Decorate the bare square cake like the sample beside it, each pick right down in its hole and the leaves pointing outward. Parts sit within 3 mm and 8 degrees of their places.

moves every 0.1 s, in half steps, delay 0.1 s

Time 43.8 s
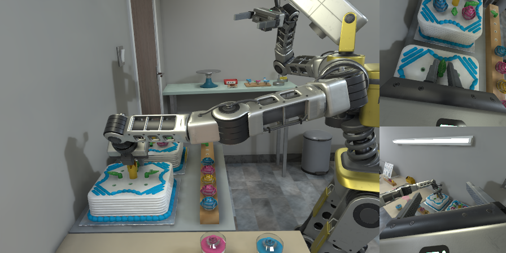C518 R547496528416509447447473580110e607544605 L451600469504575566600500493027e519554419

L500486500
L500472500
L511466514496494501500
L524466530492486500500
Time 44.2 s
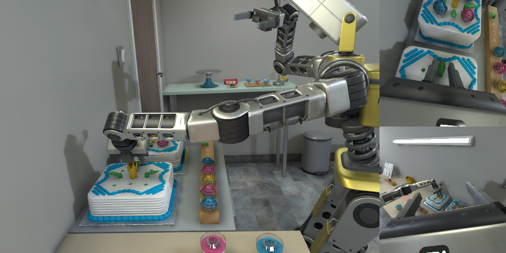C518 R547496528416509447447473580110e607544605 L451597470504575566600500493027e519553418

L540476547490478499500
L550486558487470500500
L557492567484464497500
L563492575479458494500
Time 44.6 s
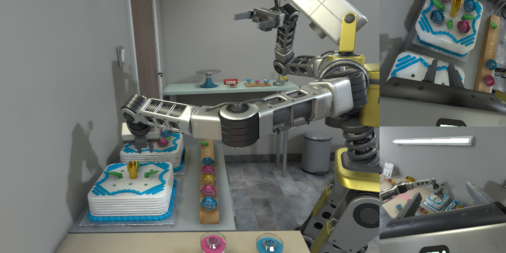C518 R547496528416509447447473580110e607544605 L459592479494580559600501509027e522551406

L568496580475450493500
L569498583476446491500
L568498580477442487500e474464580
L568500580476438483500
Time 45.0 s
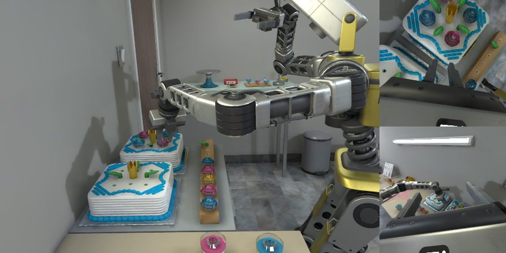C518 R547496528416509447447473580110e607544605 L474591496480590540590501543027e520546411

L569500583479438479500
L569504583480438477500
L569508583482438476500
L573512584486440475500
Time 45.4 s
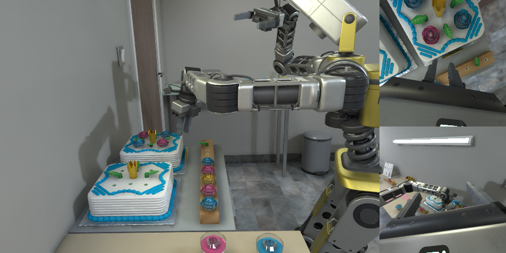C518 R547496528416509447447473580110e606544605 L491592516483598511557501582027e517540443

L573518584489442474500
L571528584493448475500
L563540575496456478500
L545552553498466485500
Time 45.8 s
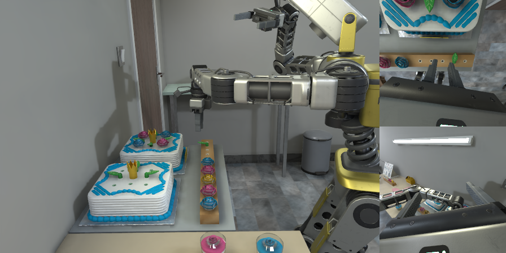C518 R547496528416509447447473580110e606544605 L505596532498600500523501597027e523542462

L526554531499478489500
L511544514502490494500
L503530505
L498516499
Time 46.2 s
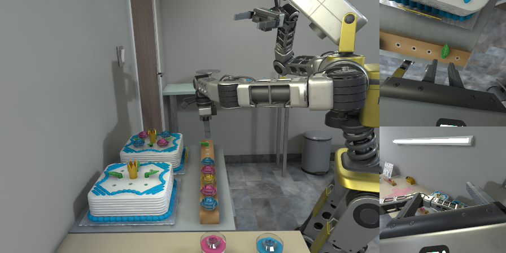C518 R547496528416509447447473580110e606544605 L512606540507600499505501600027e528548472

L498506499499500502500
hold
L500500500500500500500
hold
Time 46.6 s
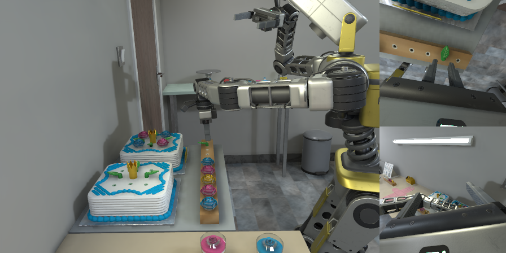C518 R547496528416509447447473580110e606544605 L511609540507600499504500600027e528549472

hold
L502508501500500500493
L502518501502500501500
L502524501
L500524500
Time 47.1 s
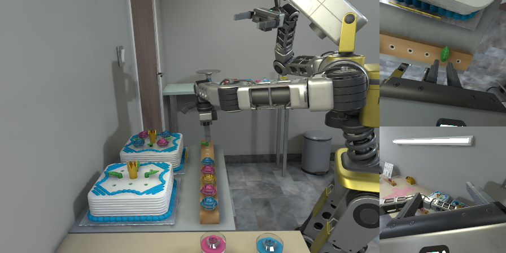C518 R547496528416509447447473580110e606544605 L512611540507600500504500600020e528550471

L500520500
L500514500
L500508500
hold
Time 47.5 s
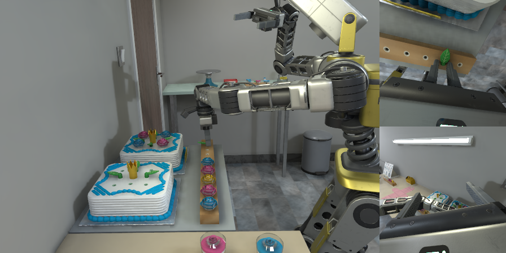C518 R547496528416509447447473580110e606544605 L512615540506600500504500600020e528552471

hold
hold
L500500500500500500497
hold
L500500500500500500497
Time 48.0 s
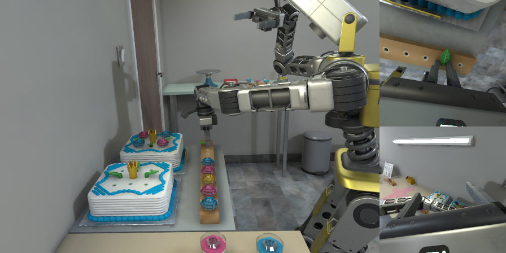C518 R547496528416509447447473580110e606544605 L512615540506600500504500600017e528552471

hold
L500500500500500500497
hold
L500500500500500500497
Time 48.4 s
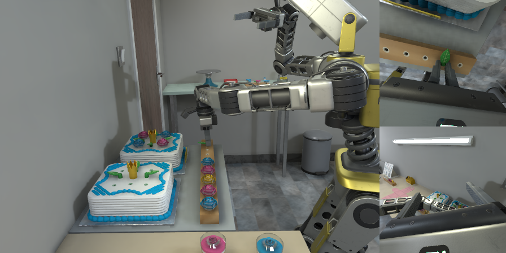C518 R547496528416509447447473580110e606544605 L512615540506600500504500600012e528552471

hold
L500492500
L500480500500500500496
L500468500500498500508
L500458500
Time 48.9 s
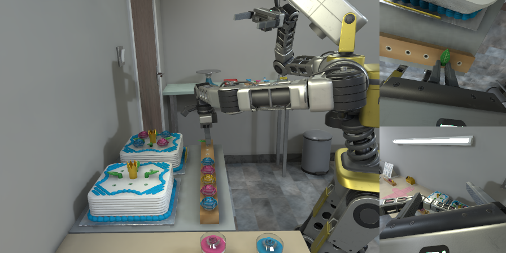C518 R547496528416509447447473580110e606544605 L512612540506600500504500600012e528551471

L498438499500496500500
L499414498500490500500
L497396495500482500500
L496390493500478500500
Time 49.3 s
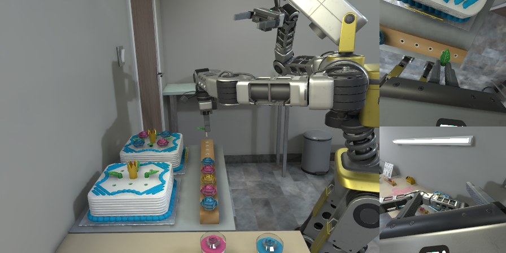C518 R547496528416509447447473580110e606544605 L511596540506600501498499600012e527544470

L492388485500476500500
L487390480498472499500
L477398466498470501500
L467412449499470502500
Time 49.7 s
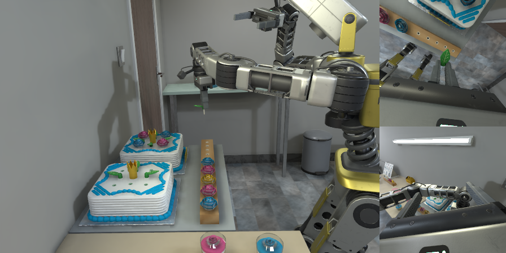C518 R547496528416509447447473580110e606544605 L508569535505600501475500597012e526529467

L456438429500470500500
L444470413498468499500
L438492405498466501500
L439500403499464502500
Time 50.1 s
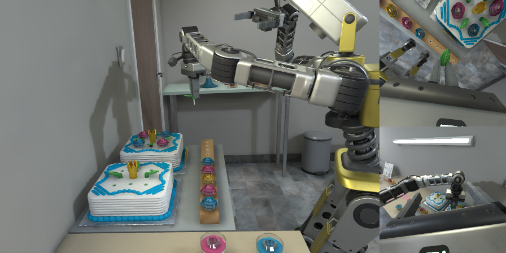C518 R547496528416509447447473580110e606544605 L497561517504600502452500588012e521525452

L439502403499464502500e486492421
L439502403498464501500e495486426
L438500405498464501500e495496438
L438500405498464501500e498504443
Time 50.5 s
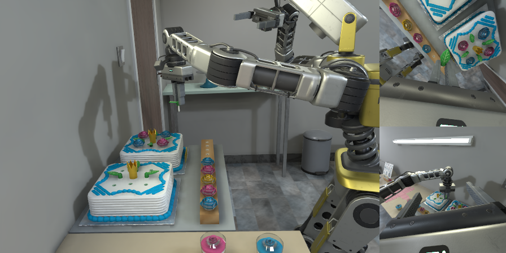C518 R547496528416509447447473580110e606544605 L485561498502600502432500574012e519524438

L439500403498464501500
L439500403498464501500
L437500402498466501500
L438500405498466499500
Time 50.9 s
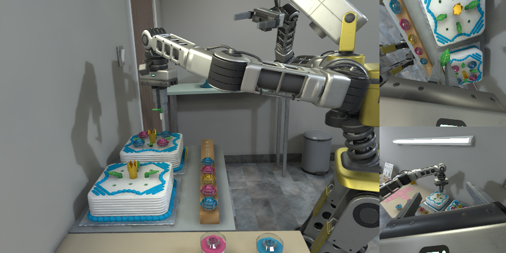C518 R547496528416509447447473580110e607544605 L471561477501600502415500552012e519525427

L438502405500468500500
L438506405499468502500
L444528413498470501500
L454560428498472501500
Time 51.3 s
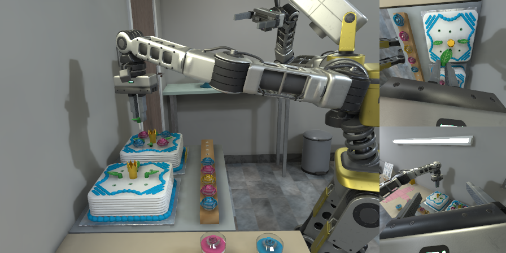C518 R547496528416509447447473580110e607544605 L457562456501600502404500529012e519525423

L466588446498474501500
L477602464498476501500
L489600482498480501500
L493588494499484502500
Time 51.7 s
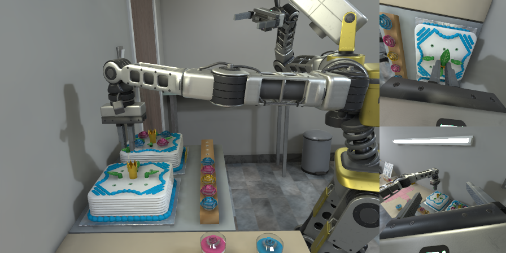C518 R547496528416509447447473580110e607544605 L451582445501600500401501511012e518533421

L497568497500490500500
L500546500
L501526502
L500512500
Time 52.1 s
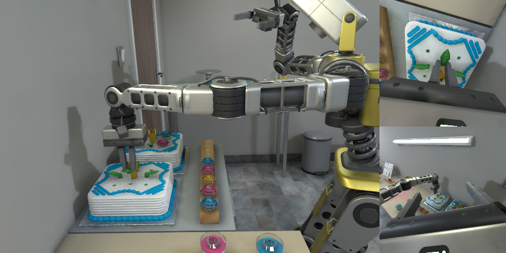C518 R547496528416509447447473580110e607544605 L450595445500600500400500505012e518540420

L500506500
hold
hold
hold
hold
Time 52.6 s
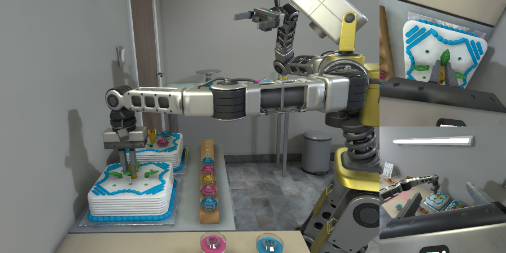C518 R547496528416509447447473580110e607544605 L450596445500600500400500505012e518541420

L500502500
L500504500
L500508500
L500512500
L500512500
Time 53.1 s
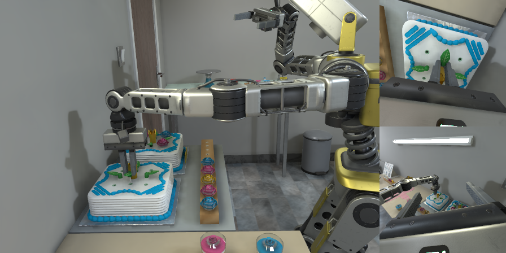C518 R547496528416509447447473580110e607544605 L450597445500600500400500505012e518541420

L500512500
L500512500
L500512500
L500510500
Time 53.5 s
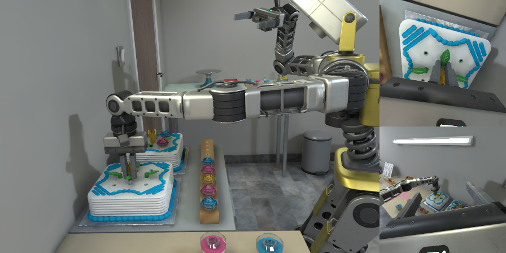C518 R547496528416509447447473580110e607544605 L450600445500600500400500505012e518542420

L500510500
L500512500
L500512500
L500508500
